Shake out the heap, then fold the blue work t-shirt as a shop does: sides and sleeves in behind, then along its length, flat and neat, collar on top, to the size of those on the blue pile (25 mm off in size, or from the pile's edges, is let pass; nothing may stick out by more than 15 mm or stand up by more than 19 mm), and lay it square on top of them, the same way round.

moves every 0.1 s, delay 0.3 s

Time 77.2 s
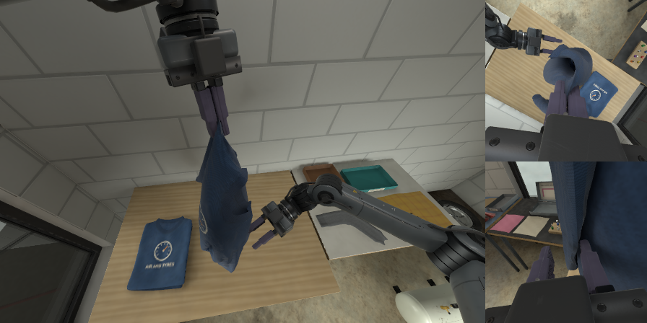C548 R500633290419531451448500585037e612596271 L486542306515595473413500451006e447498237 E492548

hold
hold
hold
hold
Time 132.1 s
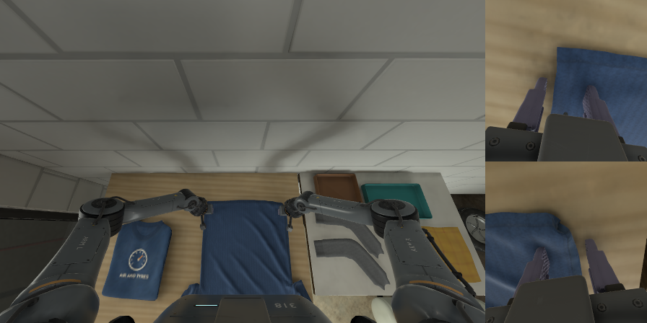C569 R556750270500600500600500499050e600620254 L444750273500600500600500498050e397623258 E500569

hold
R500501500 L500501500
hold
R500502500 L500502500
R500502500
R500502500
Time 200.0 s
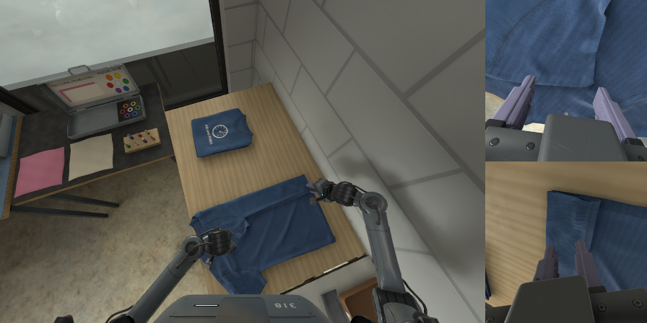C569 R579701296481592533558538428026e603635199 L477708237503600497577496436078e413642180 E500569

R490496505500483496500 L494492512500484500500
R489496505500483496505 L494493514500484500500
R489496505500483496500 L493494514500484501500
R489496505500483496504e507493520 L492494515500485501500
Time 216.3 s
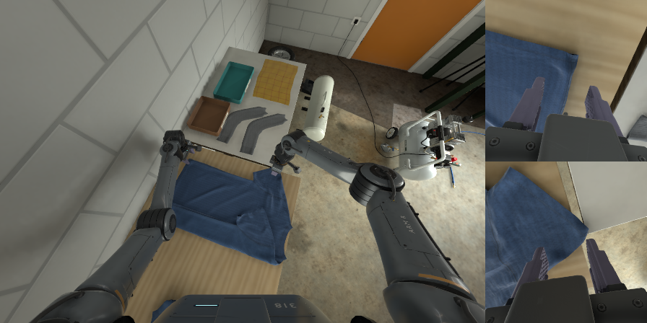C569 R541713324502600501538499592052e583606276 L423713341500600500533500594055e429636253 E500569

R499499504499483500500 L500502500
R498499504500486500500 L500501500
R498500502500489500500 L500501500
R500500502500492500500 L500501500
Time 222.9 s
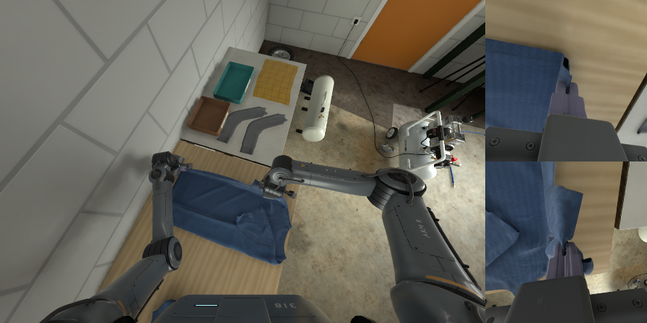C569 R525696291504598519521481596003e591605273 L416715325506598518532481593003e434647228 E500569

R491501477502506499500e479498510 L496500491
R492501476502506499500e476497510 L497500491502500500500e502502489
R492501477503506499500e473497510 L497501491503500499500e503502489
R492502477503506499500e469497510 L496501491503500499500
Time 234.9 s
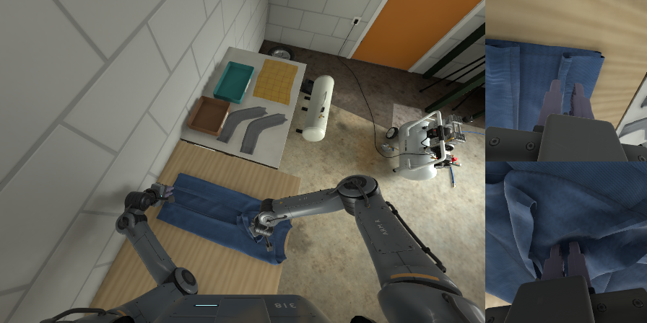C569 R514727251497600498586504551011e578616271 L405709296513592538530460586016e446648207 E500569

R498501498
R497501497500500500509
R496501497
R496501497500500500509
R495501497
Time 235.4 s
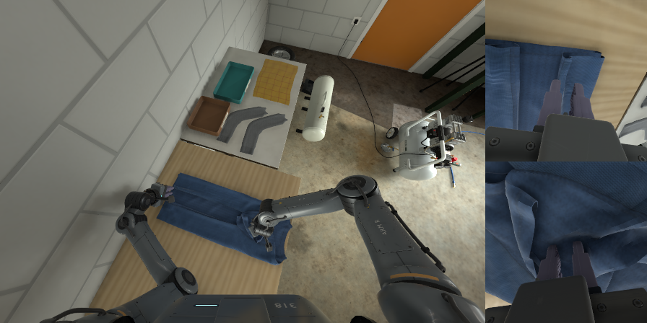C569 R514727250497600498586504551026e577617270 L405709296513592538530460586016e446648207 E500569

R496501497500500500508
R495500497
R496501497500500500509
R495501497
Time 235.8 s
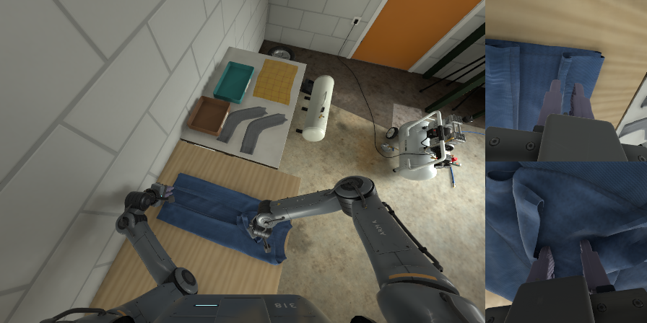C569 R512727249497600498586504551044e576618270 L405709296513592538530460586016e446648207 E500569

R496501497499500500508
R495501497
R496501497500500500509
R495500496
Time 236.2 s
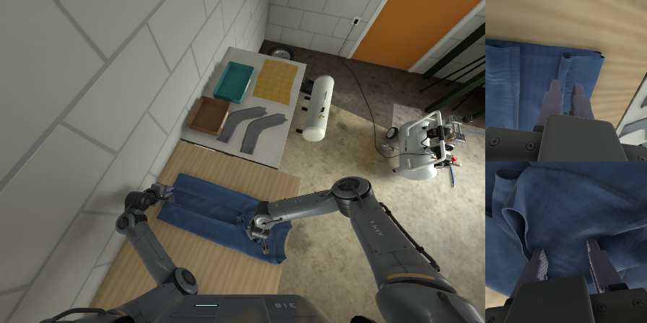C569 R510727248497600498586504551061e574618270 L405709296513592538530460586016e446648207 E500569

R496501497500500500508
R496501497
R496500498500500500509
R495500497
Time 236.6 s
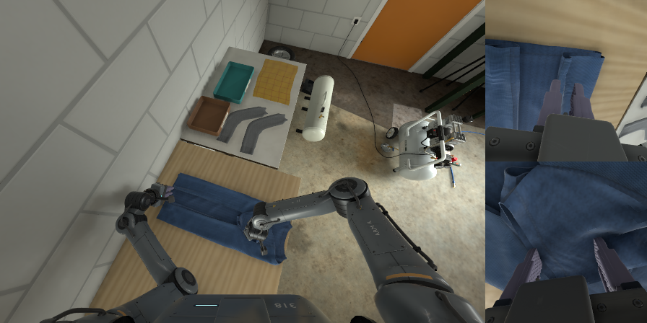C569 R508727247497600498586503551078e573619269 L405709296513592538530460586016e446648207 E500569

R495501497
R495500497
R496500497
hold
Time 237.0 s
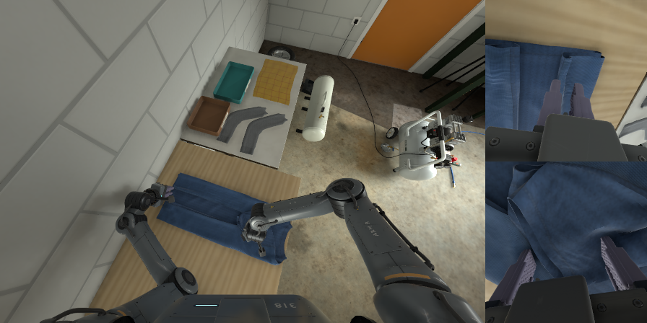C569 R507727246497600499586503551088e571620269 L405709296513592538530460586016e446648207 E500569

hold
hold
R500490500499497501500e501493506
R500480500499493501492e502487510
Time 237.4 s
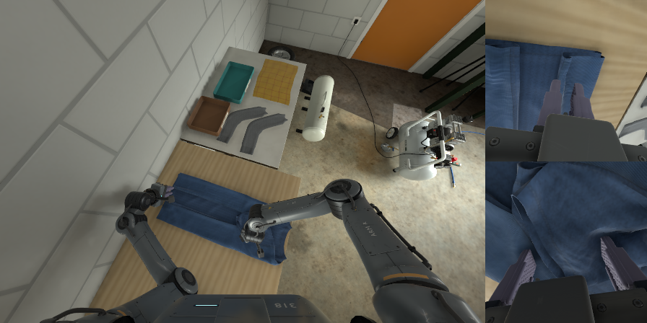C569 R505727245497600499586503551088e570621269 L405709296513592538530460586016e446648207 E500569

R501480502500488501500e500487511
R501485502500484500484
R501488505500482500500
R502490507500482500485
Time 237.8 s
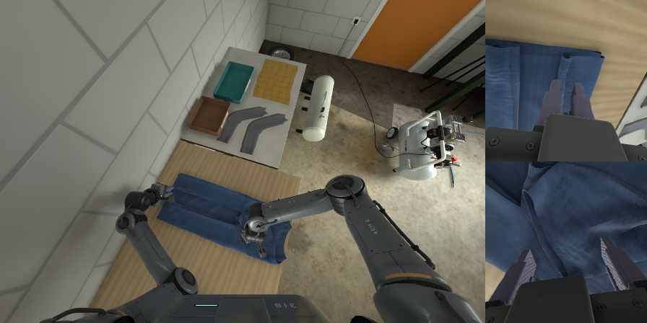C569 R506721245496600498580504560088e571616272 L405709296513592538530460586016e446648207 E500569

R504492508500482500500
R504493510500481500492
R504494512500481500500e497484510
R504495512500482500491
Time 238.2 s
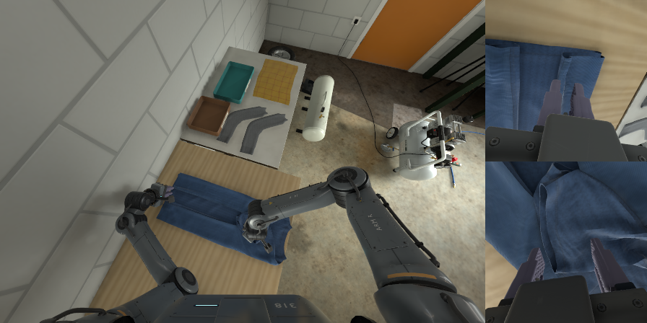C569 R507716248497600497561504579063e570611276 L405709296513592538530460586016e447648207 E500569

R504496512500482500500
R505498512500482500492
R505499512500482500500
R504499512500482500493
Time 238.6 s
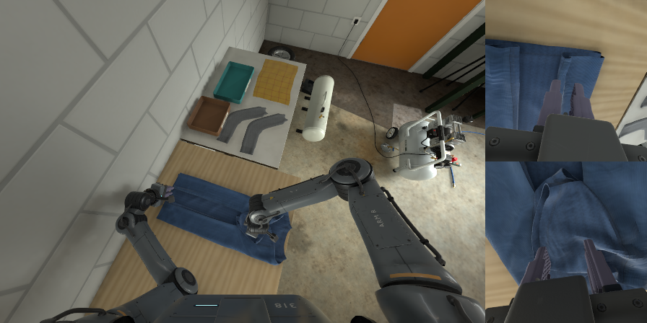C569 R509714253498600496536504593046e569605280 L405709296513592538530460586016e446648207 E500569

R504499512500482500500
R505500510500482500494e504497501
R504500510501482500500e505499500
R504501510500482500494e500495502
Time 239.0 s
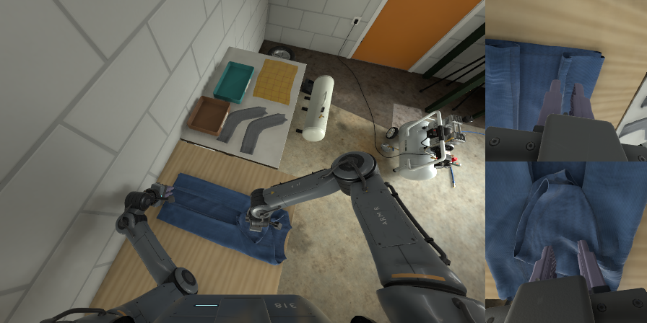C569 R511713258499600496508504600031e569601283 L405709296513592538530460586016e446648207 E500569

R504501511500482500500e500494503
R504501512500482500494e505500499
R505501510500482500500e505500499
R505502510500482500495
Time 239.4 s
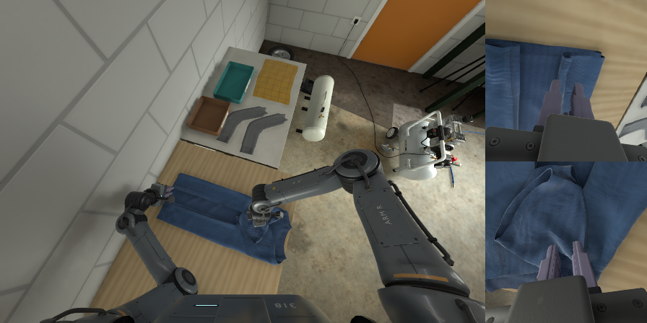C569 R512713263500600496480504598019e570599283 L405709296513592538530460586016e446648207 E500569

R504502512501482500500
R504502512501482500500e504501499
R504503511500483500500e505503498
R504504509500485500493
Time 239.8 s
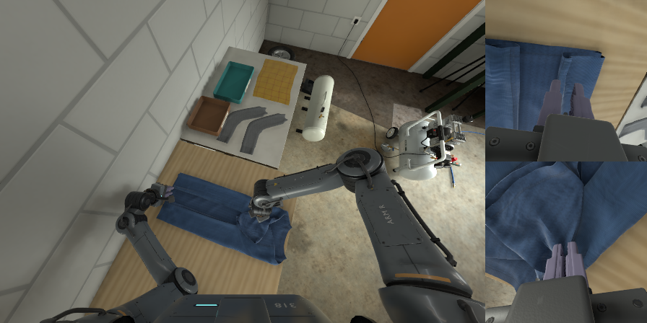C569 R515714268501600496454504589007e570598284 L405709296513592538530460586016e446648207 E500569

R502503507500488501500
R502502505500492500500e503501499
R502501503500496500500
hold
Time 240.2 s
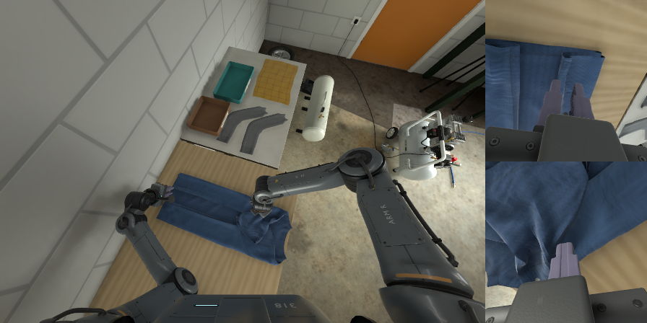C569 R516715272501600497435503576000e571598283 L405709296513592538530460586016e447648207 E500569

hold
R503507501500498499500
R507515501501495499500e502511494
R507518500501494500500e506516491
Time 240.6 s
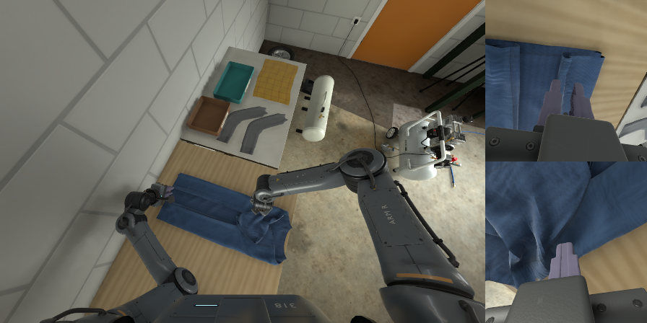C569 R516716273501600497432503573000e572598283 L405709296513592538530460586016e447648207 E500569

R506518500500495500500e502514493
R503518500
R502516500500499500500
R501510499
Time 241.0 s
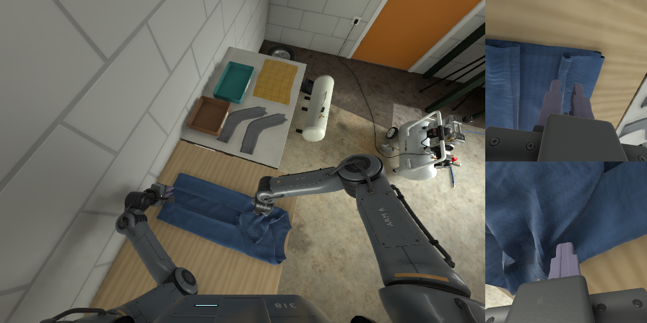C569 R519723273503600497427504568000e573604280 L405709295513592538530460586016e446648207 E500569

hold
hold
hold
R500501500500500500511
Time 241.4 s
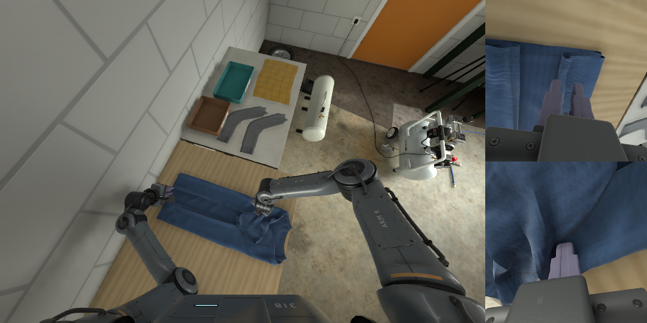C569 R520727273503600497426504567000e572606279 L405709296513592538530460586016e447648207 E500569

hold
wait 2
R501501500501500500508
R502501498
R503500497500500499509
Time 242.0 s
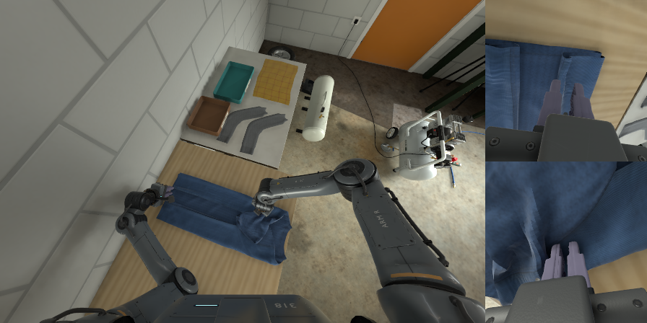C569 R520727273503600497426504567011e572606279 L405709296513592538530460586016e447648207 E500569

R504501496
R503501497500500500508e507504496
R504501496
R504500496500500500508
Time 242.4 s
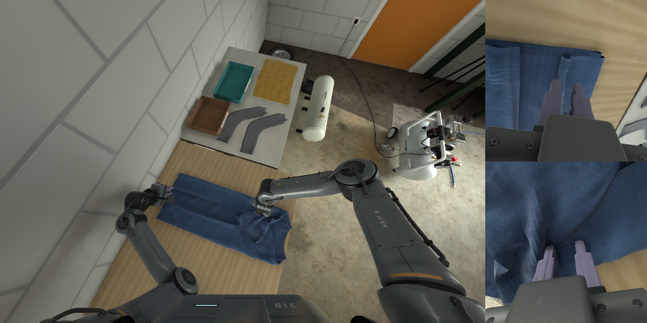C569 R520727272503600498426504567027e573606279 L405709296513592538530460586016e447648207 E500569

R504500497
R504500497500500500509
R504501497
R503501497500500500508
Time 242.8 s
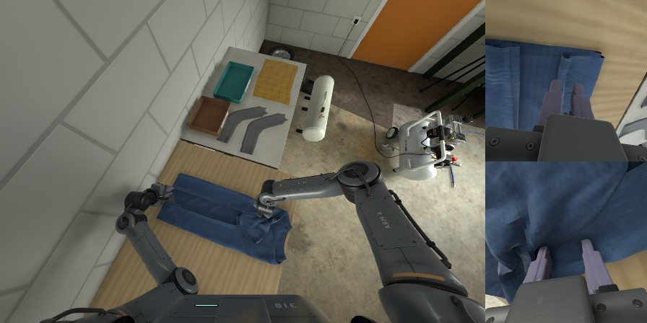C569 R522727271503600498426503567043e575607278 L405709296513592538530460586016e447648207 E500569

R504500497
R504500497500500500508
R504501497
R503500497500500500508
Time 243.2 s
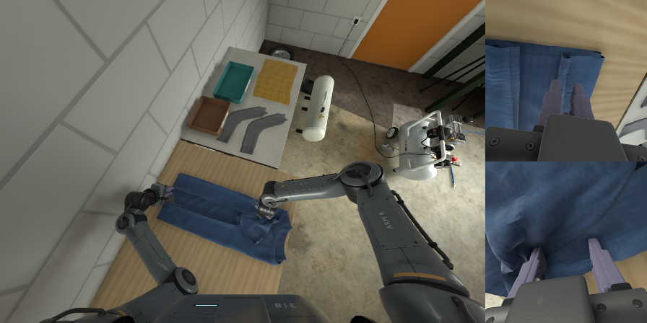C569 R523727269503600498426503567060e577607277 L405709296513592538530460586016e447648207 E500569

R503500496
R503500496500500500508
R504501496
R504500497500500500508e506503496
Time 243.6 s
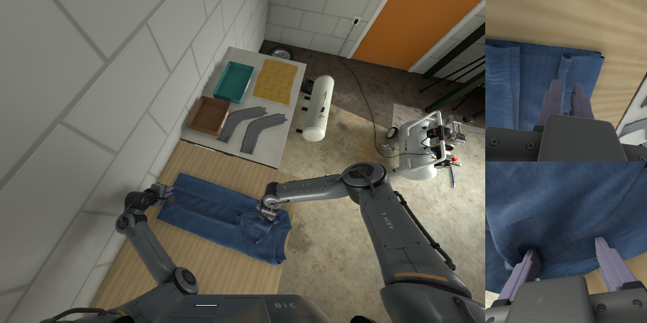C569 R525727268503600498426503567076e579607277 L405709296513592538530460586016e447648207 E500569

R504500497e506504495
R503500497
R503500497
R503500497
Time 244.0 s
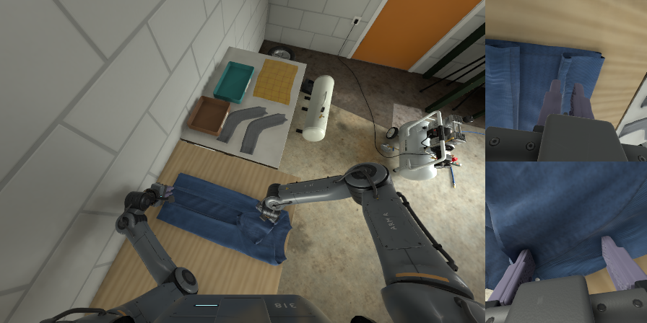C569 R527727267503600498426503567092e581608276 L405709296513592538530460586016e446648207 E500569

R502501498
hold
hold
R501500500
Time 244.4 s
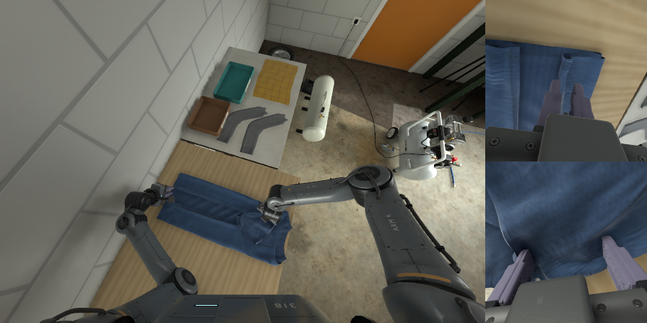C569 R528727265503600498426503567092e582608275 L405709296513592538530460586016e446648207 E500569

L500500500500500500497
R500497500 L502501505498500501500
R500495500499500499497 L505502510496500501500
R500492501499501500496 L507503514493500502500
R500489500500501500508 L508505516491500503487
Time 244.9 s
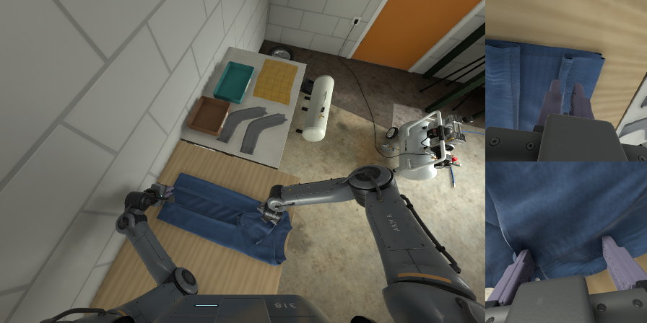C569 R528727265503600498426503567092e583608275 L405709296513592537530461587016e446649207 E500569

R500487500500500500500 L509507516491500503500
R500486500 L509508516491500503500
R500486499 L509509516490500503500
R500485498 L509511516490500503500
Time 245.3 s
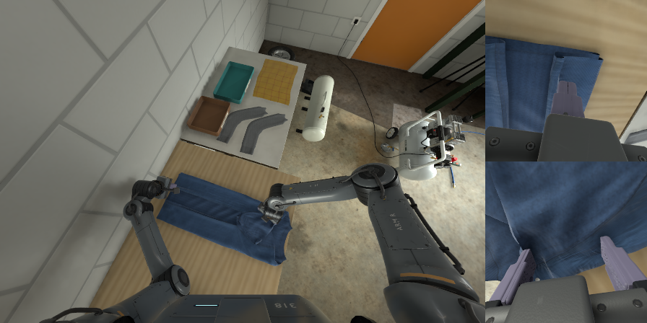C569 R528722265503600498426504567088e584605276 L409711303509596525532473591000e438649210 E500569

R500484497 L509513515490500504500
R500484496500500501500 L509514514489500504500
R501484494 L507515510489500503500
R501483495501500501500 L505516506491500503500
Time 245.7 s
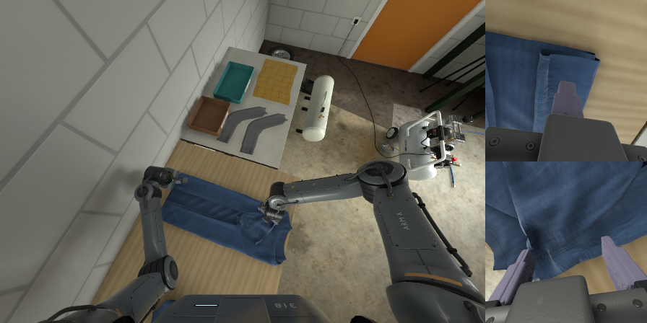C569 R528715265503600498426503567090e586602277 L413716310504599510533489594000e429649218 E500569

R501484496e504490503 L503517501495500502500
R501487497 L501516500
R500490497500500501500 L501513500
R500493499 L500510500
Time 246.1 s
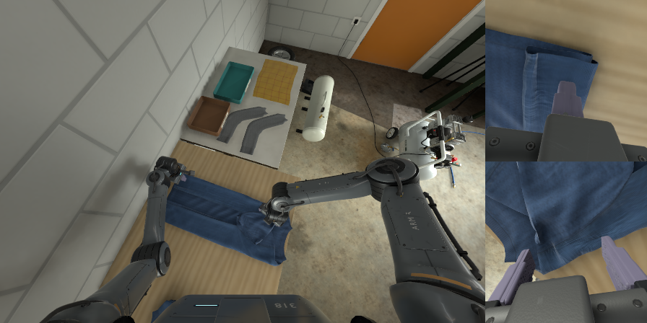C569 R528708263501600499426502567090e589598277 L415724313499600497533503594000e424646228 E500569

R500496499
L500502500
R500500500
hold
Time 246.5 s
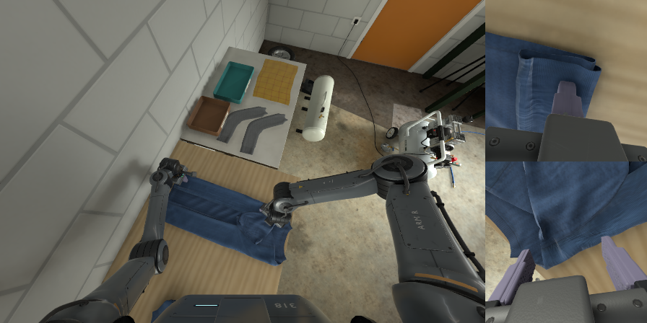C569 R528705262500600499426501567090e590596278 L415728313499600497533503594000e423646229 E500569

hold
hold
L500500500500500500512
hold
L500501500
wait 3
